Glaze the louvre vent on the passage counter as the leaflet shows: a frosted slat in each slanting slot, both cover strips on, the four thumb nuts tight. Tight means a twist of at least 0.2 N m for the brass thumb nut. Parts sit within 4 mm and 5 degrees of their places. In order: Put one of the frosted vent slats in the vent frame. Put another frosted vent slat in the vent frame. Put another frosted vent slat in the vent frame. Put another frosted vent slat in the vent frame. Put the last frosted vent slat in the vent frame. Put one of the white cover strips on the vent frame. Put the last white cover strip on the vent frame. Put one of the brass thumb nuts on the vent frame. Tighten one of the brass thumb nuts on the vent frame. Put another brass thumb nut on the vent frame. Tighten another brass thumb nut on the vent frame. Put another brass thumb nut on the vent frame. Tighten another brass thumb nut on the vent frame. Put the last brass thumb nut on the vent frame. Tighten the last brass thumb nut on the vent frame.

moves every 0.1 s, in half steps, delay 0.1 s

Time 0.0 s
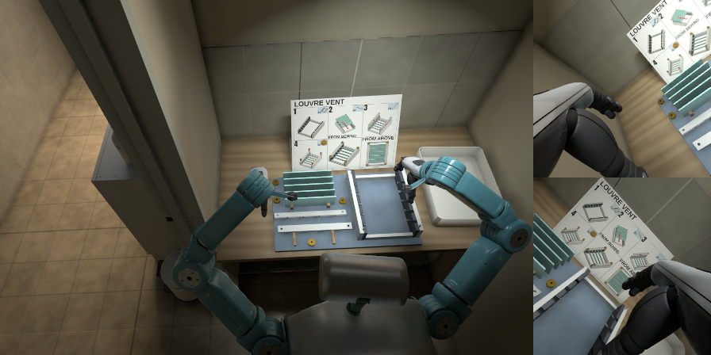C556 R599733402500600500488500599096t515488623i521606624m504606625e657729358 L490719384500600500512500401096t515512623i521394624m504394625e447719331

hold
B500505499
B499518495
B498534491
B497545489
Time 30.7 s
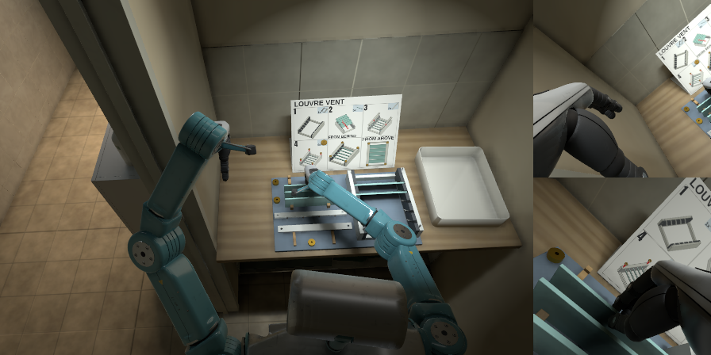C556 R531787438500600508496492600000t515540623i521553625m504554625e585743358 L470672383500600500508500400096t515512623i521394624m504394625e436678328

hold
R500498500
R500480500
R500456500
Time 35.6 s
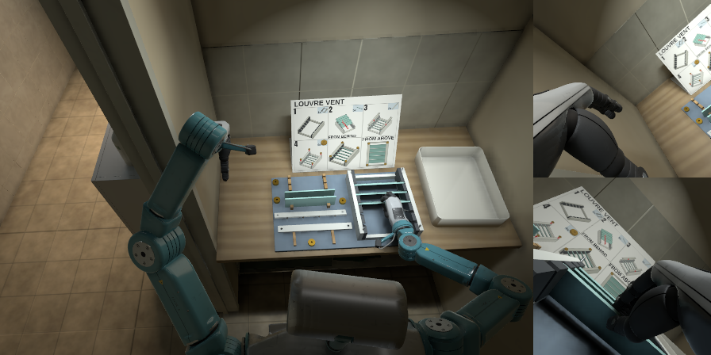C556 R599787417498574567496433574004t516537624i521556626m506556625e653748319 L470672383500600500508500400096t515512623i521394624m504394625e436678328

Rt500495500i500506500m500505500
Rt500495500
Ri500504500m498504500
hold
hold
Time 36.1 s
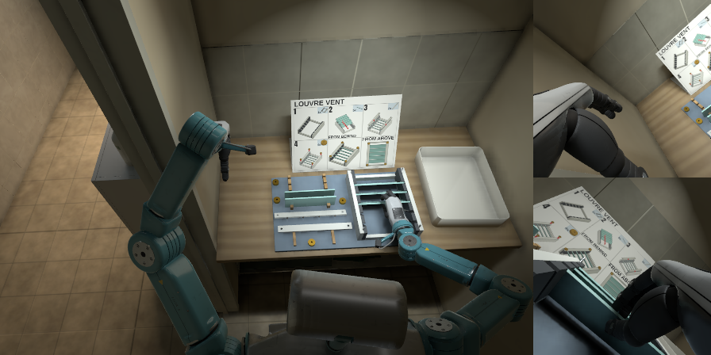C556 R599787417498574567496433574013t515533624i521561626m505560625e653748319 L470672383500600500508500400096t515512623i521394624m504394625e436678328

hold
R498482489
R492464480497500500500
R475450490493500500500
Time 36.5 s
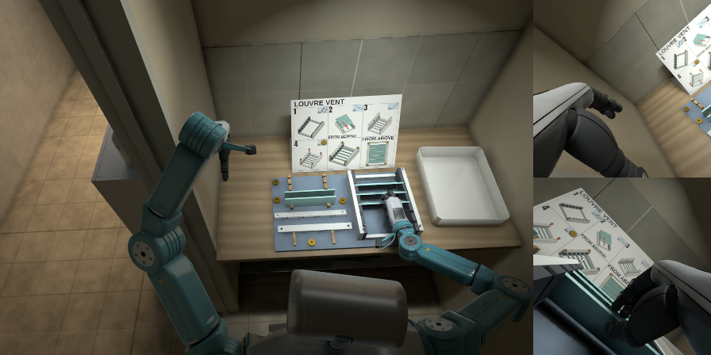C556 R598784415498574567496433574014t515532624i521561626m504561625e654746318 L470672383500600500508500400096t515512623i521394624m504394625e436678328

R452450506486500500500
R421466518478500500500
R400486525471500499500e436508585
R387496529467500499500e416506595
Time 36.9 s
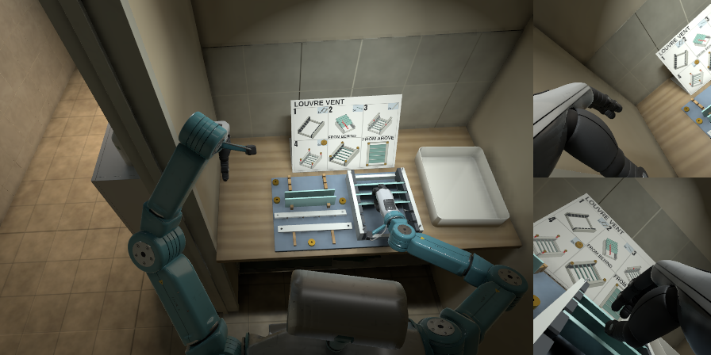C556 R583777417498584555496445583014t515532624i521561626m504561625e646746329 L470671383500600500508500400096t515512623i521394624m504394625e436678328

R385496529467500499500e403500593
R385498529468500497500e396496586
R385498529468500497500e387490577
R385498532468500500500e380484567
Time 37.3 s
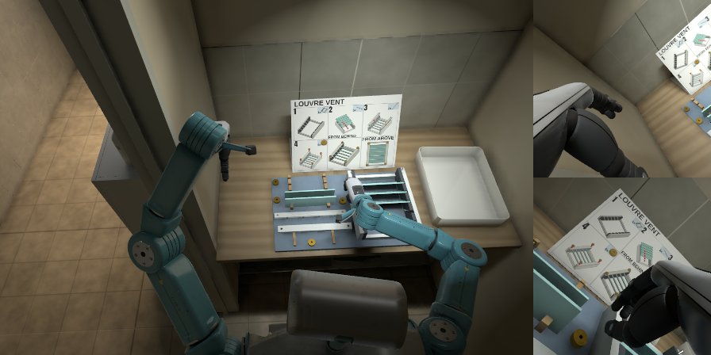C556 R559777423500594533496467594014t515532624i521561626m504561625e624745348 L470672383500600500508500400096t515512623i521394624m504394625e436678328

R389496530470500501500e379478555
R404496523474500499500
R423498519478500500500
R443502516486500500500
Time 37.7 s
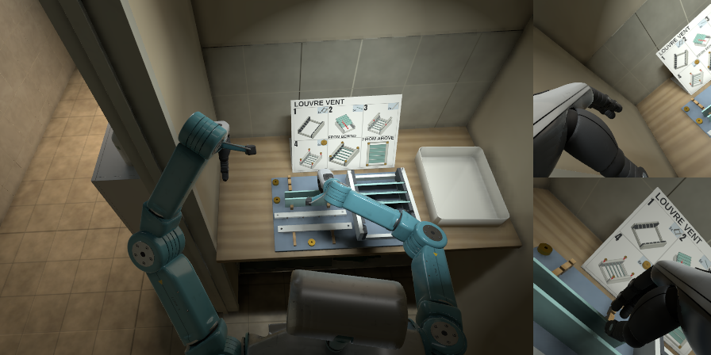C556 R538777428500599513496487599014t515532624i521561626m504561625e601741358 L470672383500600500508500400096t515512623i521394624m504394625e436678328

R458506512490502500500
R474516509493502500500
R488522506497500500500
R498518503
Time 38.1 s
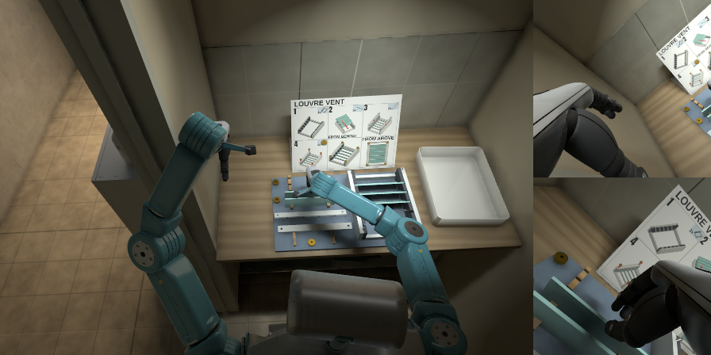C556 R532780430500600507496493600014t515532624i521561626m504561625e592740359 L470672383500600500508500400096t515512623i521394624m504394625e436678328

R499508502
hold
hold
R500506500
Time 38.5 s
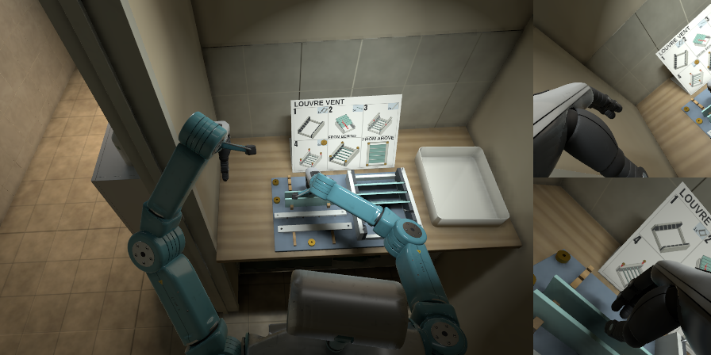C556 R531781430500600507496493600014t515532624i521561626m504561625e592741358 L470672383500600500508500400096t515512623i521394624m504394625e436678328

R500514500
R500522500
R500526500
R500524500
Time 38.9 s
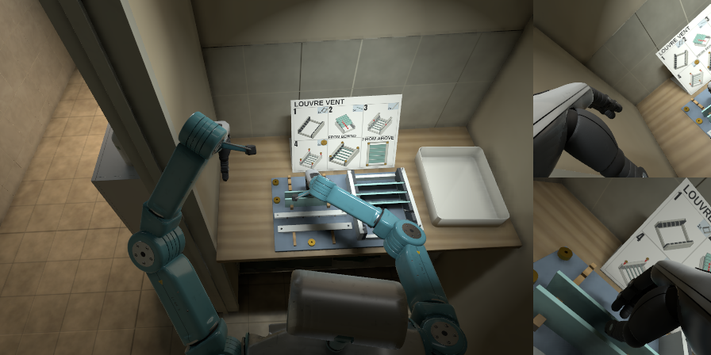C556 R531784430500600507496493600014t515532624i521561626m504561625e592742358 L470672383500600500508500400096t515512623i521394624m504394625e436678328

R500516500
R500508500
hold
hold
